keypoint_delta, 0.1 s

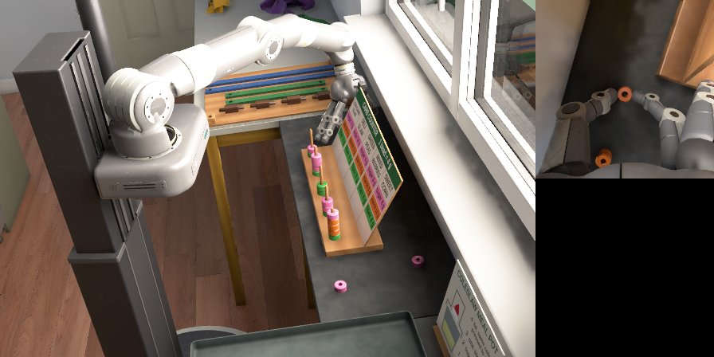R 158 1058 1755, 14 91 -38, -94 0 -34, 23, tips 0 -24 175, 30 119 162, 0 22 177, -30 120 161. Camera 1083, -6 56 82, 99 11 0

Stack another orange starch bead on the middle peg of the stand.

R499500500486501494514500504t500506498i500491507m500492497r500492506
